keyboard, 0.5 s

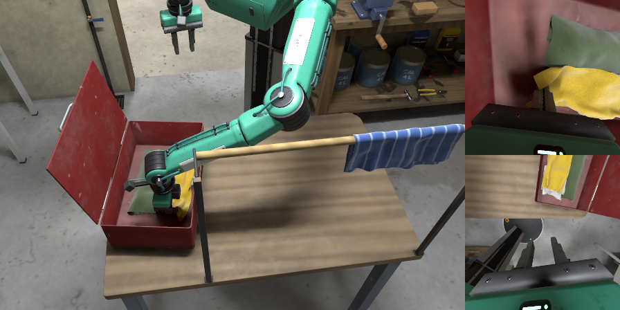R -146 726 1021, -1 100 0, -95 -1 -31, 35. L -198 1052 666, 0 100 2, 4 -2 100, 2. Base. Camera 1091, 0 77 64, 100 0 0

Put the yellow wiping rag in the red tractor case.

L> r28 w18
